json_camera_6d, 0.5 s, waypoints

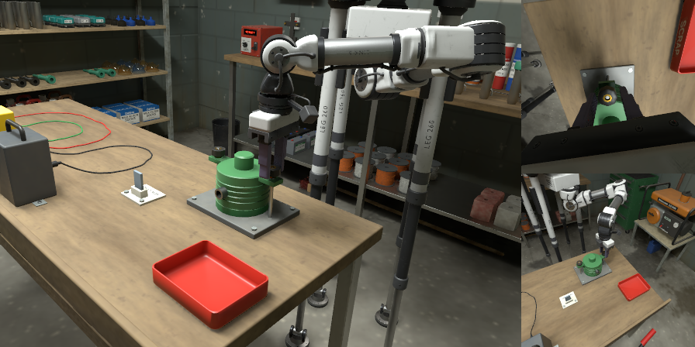R 23 -10 854, -5 92 40, -57 31 -77, 41. Base. Camera 455, 5 -92 -40
{"arm": {"position": [0.023, -0.010, 0.854], "rotation": [0.823, 0.263, -0.503, -0.565, 0.305, -0.766], "gripper": 0.041}, "base": [0.000, 0.000, 0.000]}

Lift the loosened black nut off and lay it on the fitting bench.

{"arm": {"position": [0.023, -0.009, 0.855], "rotation": [-0.079, 0.398, -0.914, -0.996, -0.071, 0.055], "gripper": 0.041}, "base": [0.000, -0.001, 0.000]}
